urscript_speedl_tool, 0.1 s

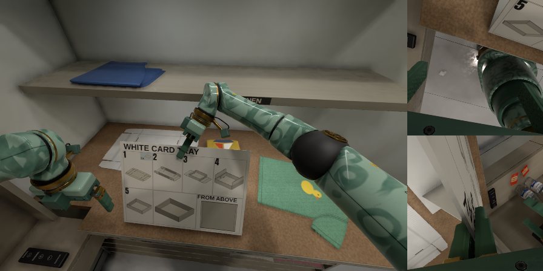R -72 371 347, -51 77 -38, -9 -49 -87, 3. L -311 416 200, 0 100 0, 100 0 -2, 110. Base. Head 6 40. Camera 623, 0 65 76, 100 0 0

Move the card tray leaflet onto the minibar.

speedl(in_tool([0.012, 0.030, -0.026, 0.00, 0.00, 0.00]), a=5) # right
rq_move(254) # right
speedl(in_tool([0.000, 0.000, 0.000, 0.00, 0.00, 0.00]), a=5) # left
rq_move(0) # left
set_base([0.000, 0.000, 0.00])
set_head([0.00, 0.00])
